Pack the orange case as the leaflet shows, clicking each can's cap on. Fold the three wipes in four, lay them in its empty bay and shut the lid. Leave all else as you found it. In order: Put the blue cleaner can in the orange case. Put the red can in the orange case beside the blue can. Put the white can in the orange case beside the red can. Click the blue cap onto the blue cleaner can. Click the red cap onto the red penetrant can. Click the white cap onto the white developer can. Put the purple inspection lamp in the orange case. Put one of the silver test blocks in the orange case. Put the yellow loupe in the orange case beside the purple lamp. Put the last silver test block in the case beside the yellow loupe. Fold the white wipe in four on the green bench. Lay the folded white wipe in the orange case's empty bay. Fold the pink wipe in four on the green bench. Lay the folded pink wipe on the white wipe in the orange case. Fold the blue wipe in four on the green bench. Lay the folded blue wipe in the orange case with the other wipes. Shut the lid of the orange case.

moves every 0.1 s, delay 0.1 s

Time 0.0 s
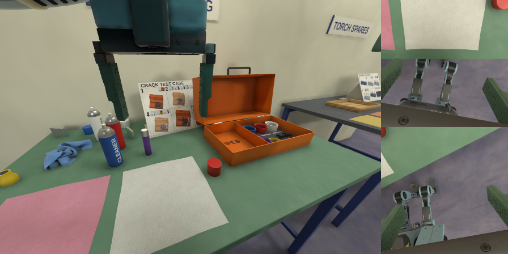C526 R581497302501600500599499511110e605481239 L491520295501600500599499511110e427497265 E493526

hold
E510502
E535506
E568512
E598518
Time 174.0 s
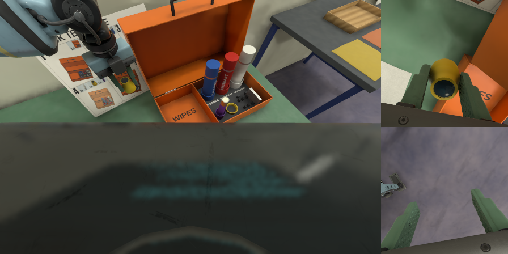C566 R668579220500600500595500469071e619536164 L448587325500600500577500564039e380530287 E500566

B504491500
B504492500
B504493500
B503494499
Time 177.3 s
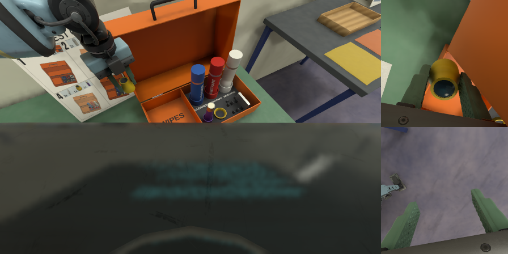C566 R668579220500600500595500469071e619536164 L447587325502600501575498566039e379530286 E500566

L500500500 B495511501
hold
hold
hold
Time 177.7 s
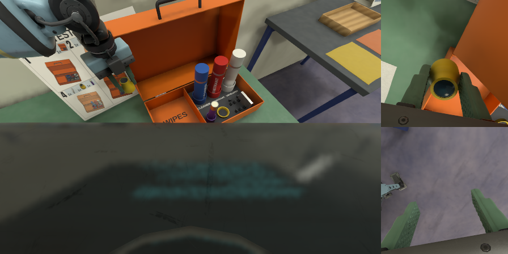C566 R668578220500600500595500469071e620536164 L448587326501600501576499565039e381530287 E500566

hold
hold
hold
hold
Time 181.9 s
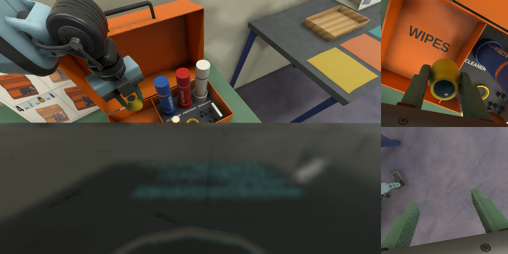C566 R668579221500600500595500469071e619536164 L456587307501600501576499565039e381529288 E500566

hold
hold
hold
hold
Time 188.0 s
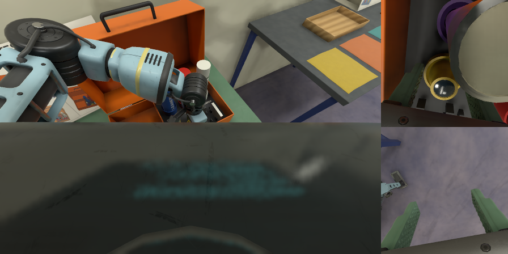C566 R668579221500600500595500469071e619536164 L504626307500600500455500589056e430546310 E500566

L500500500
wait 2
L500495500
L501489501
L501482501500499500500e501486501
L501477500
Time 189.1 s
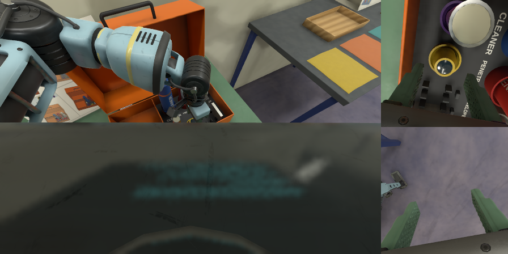C566 R668579221500600500595500469071e619536164 L504610307500600500454500589056e429535310 E500566

L500463500
L498467499500501500500
L494475499500506500500
L489483498500512500500
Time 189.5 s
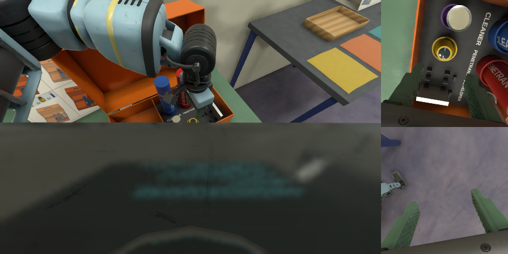C566 R668579221500600500595500469071e619536164 L504596307500600500455500589056e428529309 E500566

L485489497500515500500
L485492497500516500500
L484494496499516500500
L484494496499516501500
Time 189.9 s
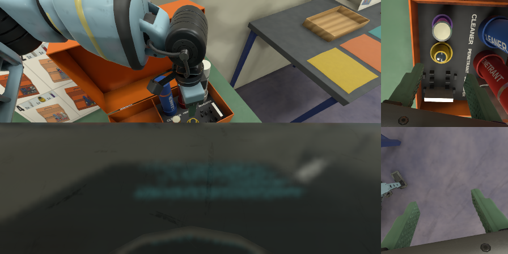C566 R668579221500600500595500469071e619536164 L499590306500600501474499597056e422526308 E500566

L484493496500516501500
L484493496500516500500
L483493496500515500500e483495494
L483493496500515500500e484495494
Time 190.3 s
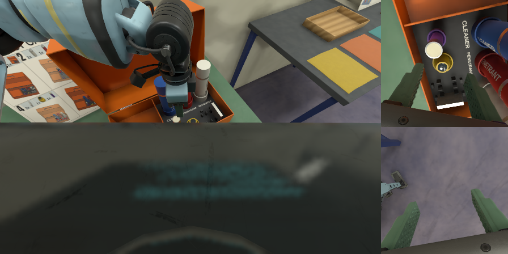C566 R668579221500600500595500469071e619536164 L492587305500600500498500600056e415526306 E500566

L484493496499516500500e484497494
L484494497499516500500
L484493497500515500500
L484493496500515500500
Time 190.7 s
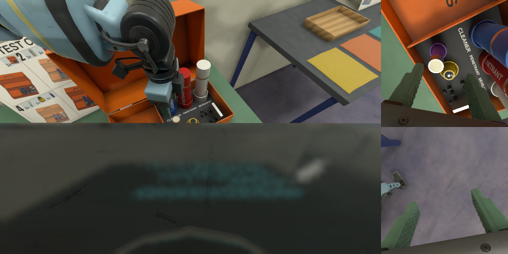C566 R668579220500600500595500469071e619535164 L483584303500600500524500597056e405524302 E500566

L484493496500516501500
L484494496500516501500
L484493496499516500500
L484493496499515500500
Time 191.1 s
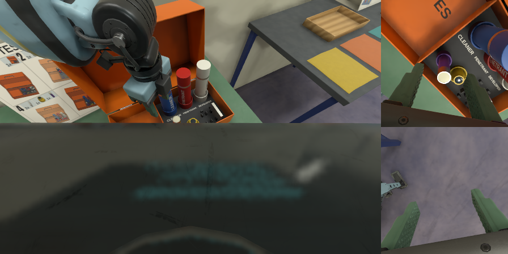C566 R668579220500600500595500469071e619535164 L476581301500600501547500588056e398524299 E500566

L487495497500512500500
L491497498500509500500
L495498499
L499499500
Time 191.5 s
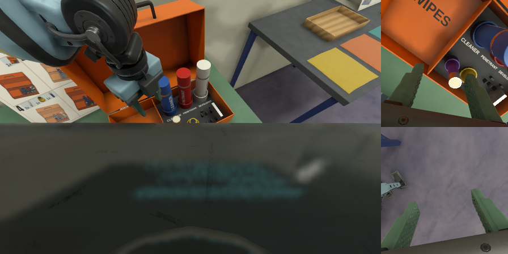C566 R668579220500600500595500469071e619535164 L471579300500600500561500579056e394524297 E500566

hold
hold
hold
B499502500
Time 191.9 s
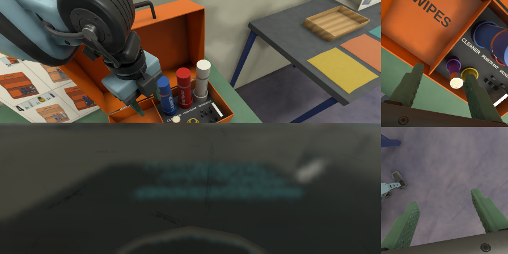C566 R668579220500600500595500469071e619535164 L471579300500600500561500579056e394524297 E500566

B498505500
B496508500
B495511500
B494514500
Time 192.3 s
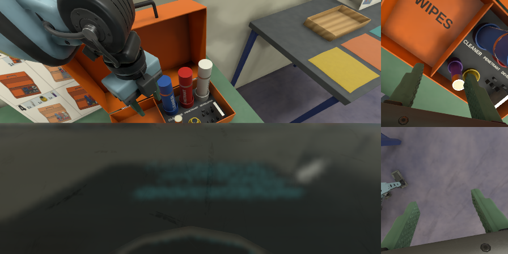C566 R668579220500600500595500469071e619535164 L471579300500600500561500580056e394524297 E500566

B492517500
B491520501
B490523501
B488525501
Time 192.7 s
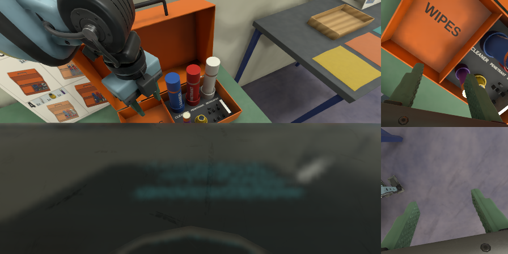C566 R668579220500600500595500469071e619535164 L471579300500600500561500580056e394524297 E500566

B487528500
B486530500
B486532500
B485534501
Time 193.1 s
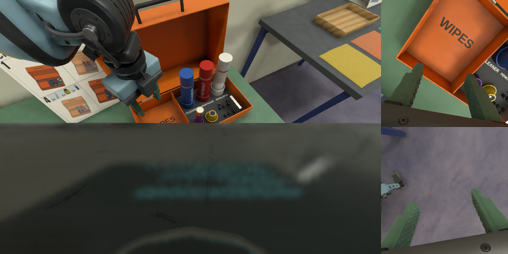C566 R668579220500600500595500469071e620535165 L471579300500600500561500580056e396524298 E500566

B484535501
B483537501
B482538501
B482539500
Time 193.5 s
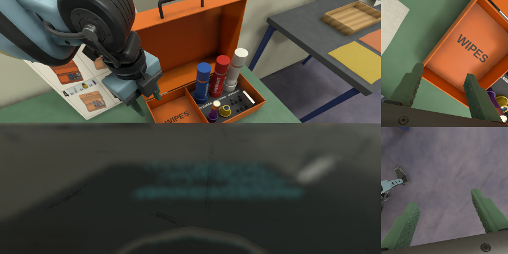C566 R668579220500600500595500469071e619535164 L471579300500600500561500580056e394524297 E500566

B482539500
B482539501
B482539501
L500500500 B482539501
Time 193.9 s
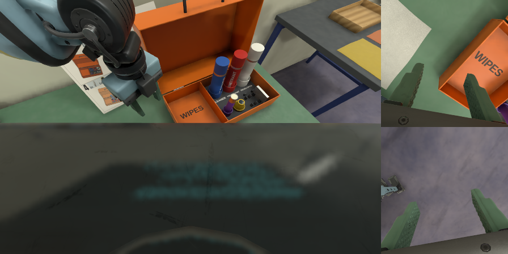C566 R668579220500600500595500469071e619535164 L471579300500600500561500580056e394524297 E500566

B483539501
B483538501
B483537500
B484536500
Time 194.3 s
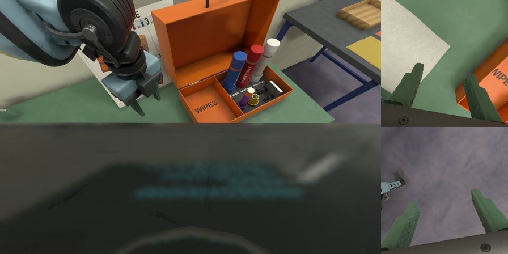C566 R668579220500600500595500469071e619535164 L471579300500600500561500579056e394524297 E500566

B484534501
B485532501
B486531500
B487529500
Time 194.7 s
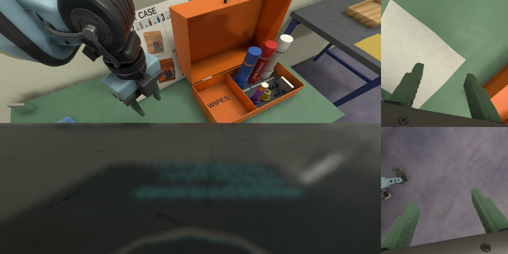C566 R668579220500600500595500469071e619535164 L471579300500600500561500580056e394524297 E500566

B488526501
B490523501
B491520500
B492517500
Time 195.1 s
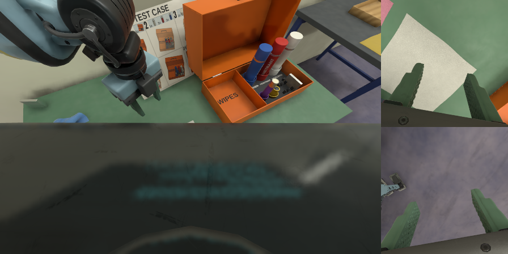C566 R668579220500600500595500469071e620535165 L471579300500600500561500579056e395524297 E500566

B493515500
B495512500
B496508500
B498505500
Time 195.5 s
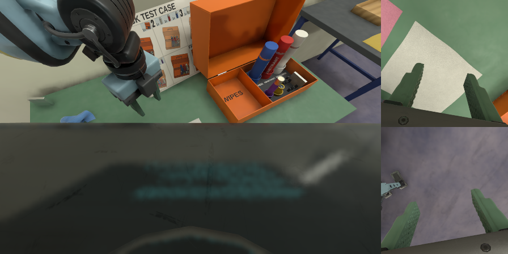C566 R668579220500600500595500469071e619535164 L471579300500600500561500579056e395524297 E500566

hold
hold
hold
L490501502500499500500
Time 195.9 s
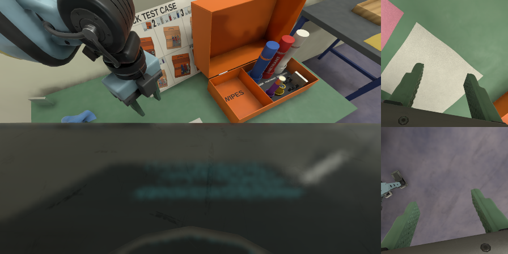C566 R668579220500600500595500469071e619535164 L471579300500600500561500580056e394524297 E500566

L479502504500498500500
L466503506500497500500
L458504508500496500500
L454505509500495500500
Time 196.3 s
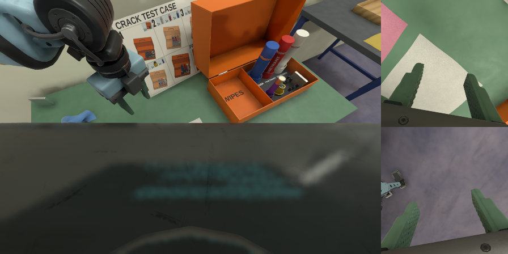C566 R668579220500600500595500469071e619535164 L458580303500600500557500582056e382527289 E500566

L453505510500495500500e467506466
L453504510500495500500
L454504510500495500500
L454504509500496501500
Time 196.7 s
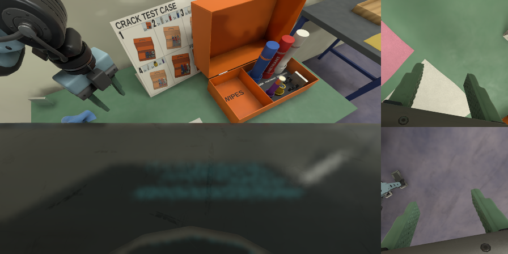C566 R668579220500600500595500469071e619535164 L438582307501600500551499586056e368531273 E500566

L454504509500496501500
L454504510500495500500
L454505510500495500500
L454505509500495501500
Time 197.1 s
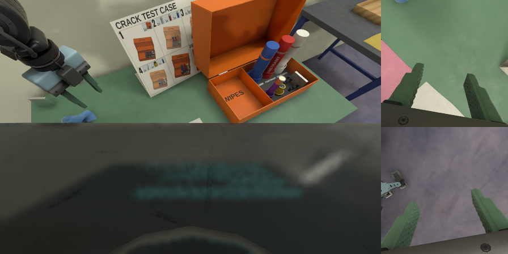C566 R668579220500600500595500469071e619535164 L418584312501600500545500589056e360535260 E500566

L454504509500495501500
L454504510500495500500
L454505510500495500500
L454506511500495501500
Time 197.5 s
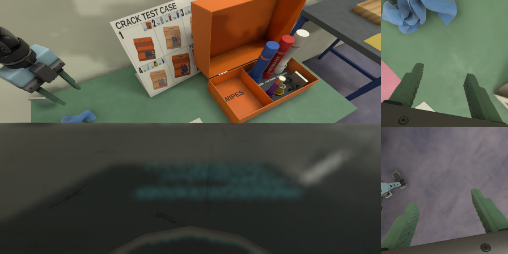C566 R668579220500600500595500469071e619535164 L400585315501600500539500592056e357537252 E500566

L455507512500494501500
L456509514500492501500
L457510515500491500500e500499500
L457510515500491500500e501499503
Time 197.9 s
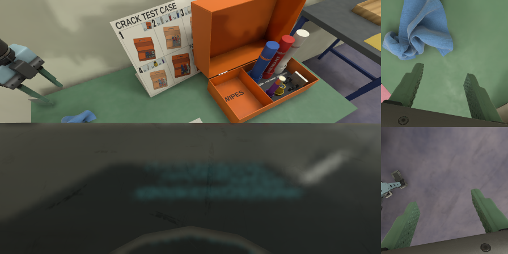C566 R668579220500600500595500469071e619536164 L379590322501600499528500596056e356538248 E500566

L457510516501491501500e501499505
L457511516500490501500
L457510516500490501500
L457510516501491501500
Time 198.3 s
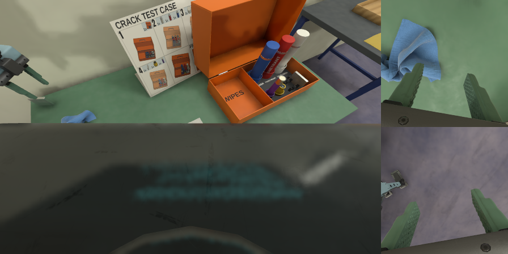C566 R668579220500600500595500469071e619535164 L360594329500600499513501599056e357538252 E500566

L457511516501491501500
L457510516500491500500
L459509516500491500500
L467508514501493501500
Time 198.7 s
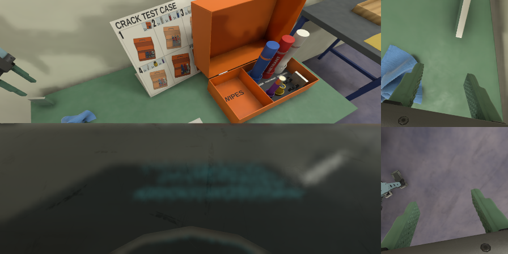C566 R668579220500600500595500469071e619535164 L341598335501600499500501600056e361539261 E500566

L476506510501495501500
L488503505500497501500
L497501502
hold
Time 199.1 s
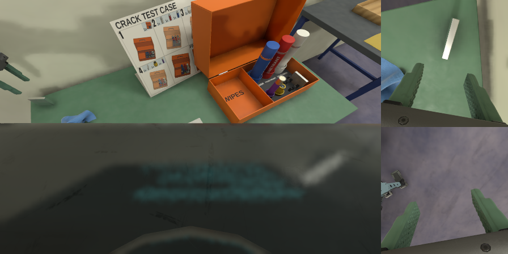C566 R668579220500600500595500469071e619535164 L335600338500600500495500600056e364540267 E500566

hold
L497506501500500503496
L494513501500501507486
L492520501500502511500
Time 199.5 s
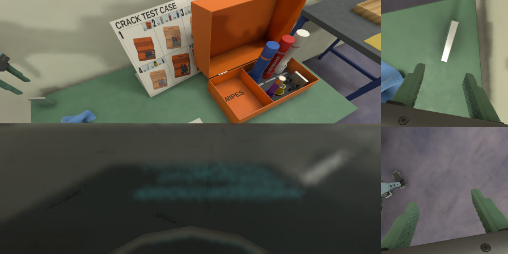C566 R668579220500600500595500469071e619535164 L334603338495600500495500600042e364541267 E500566

L490525501500502513495
L489528500500501511500
L490528500500501507500
L492528500
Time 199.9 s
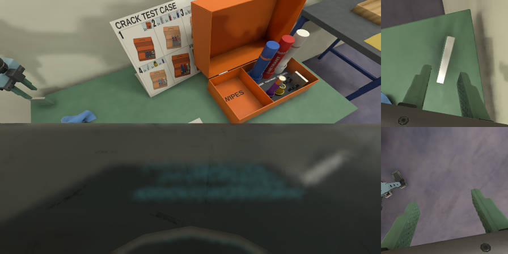C566 R668579220500600500595500469071e619535164 L329614338480598500497500600037e364544267 E500566

L494528500
L495522500500500501500
L497516500500500501497
L499508500
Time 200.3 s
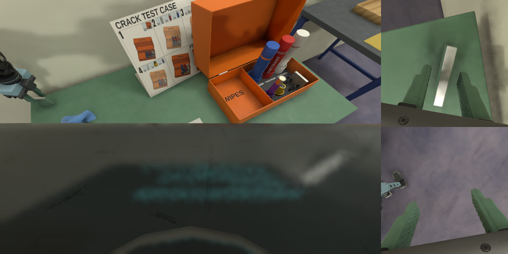C566 R668579220500600500595500469071e619535164 L327624339479598499498500600033e366549270 E500566

hold
hold
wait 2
L499500500500500500494
hold
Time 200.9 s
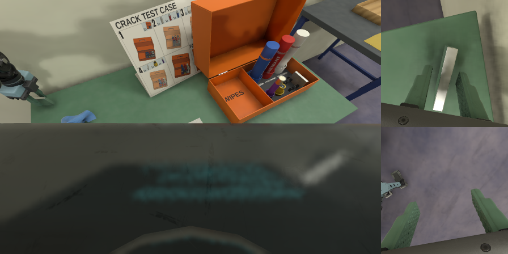C566 R668579220500600500595500469071e619535164 L327625338479598500498500600028e366549270 E500566

L500500500500500500494
hold
L500500500500500500494
hold
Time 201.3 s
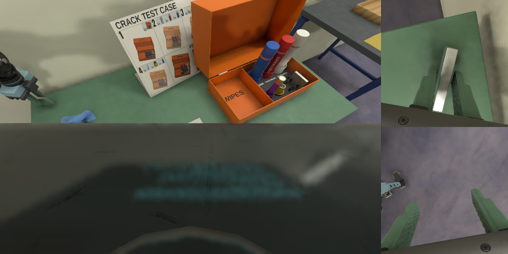C566 R668579220500600500595500469071e619535164 L327625338479598500498500600016e366549270 E500566

L500500500500500500494
hold
L500500500500500500496
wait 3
L501494500
L502486499
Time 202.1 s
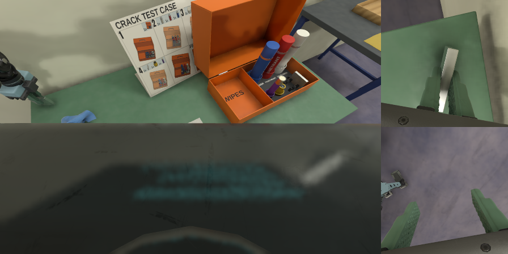C566 R668579220500600500595500469071e619535164 L327625338479598499498500600012e366549269 E500566

L504477498e494486491
L505472497500500499500e494484490
L507470496
L510471495500501499500
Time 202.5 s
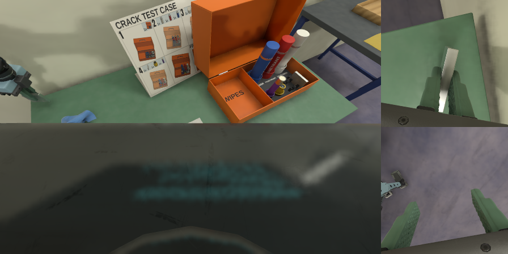C566 R668579220500600500595500469071e619535164 L329614338479598500498500600012e363543265 E500566

L519475493500504500500
L529478491500507500500
L537481489500509500500
L541483487500511499500
